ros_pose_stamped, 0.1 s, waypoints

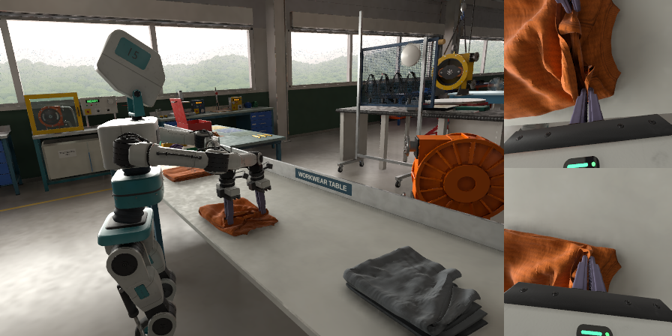R 571 -56 844, 12 8 -99, 36 -93 -3, 5. L 405 -121 844, -1 3 -100, 35 -94 -3, 4. Base. Camera 235 -1407 1417, 21 94 -25, 97 -23 -5
right_pose: {position: {x: 0.5707, y: -0.0561, z: 0.8441}, orientation: {x: -0.981, y: -0.179, z: -0.064, w: 0.027}}
right_gripper: {position: 0.0047}
left_pose: {position: {x: 0.4049, y: -0.1208, z: 0.8442}, orientation: {x: -0.984, y: -0.177, z: 0.003, w: 0.016}}
left_gripper: {position: 0.0043}
base: {forward: 0.0000, left: 0.0000, turn_left: 0.000}

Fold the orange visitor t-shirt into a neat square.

right_pose: {position: {x: 0.5707, y: -0.0561, z: 0.8445}, orientation: {x: -0.981, y: -0.179, z: -0.064, w: 0.028}}
right_gripper: {position: 0.0147}
left_pose: {position: {x: 0.4049, y: -0.1207, z: 0.8444}, orientation: {x: -0.984, y: -0.177, z: 0.003, w: 0.016}}
left_gripper: {position: 0.0143}
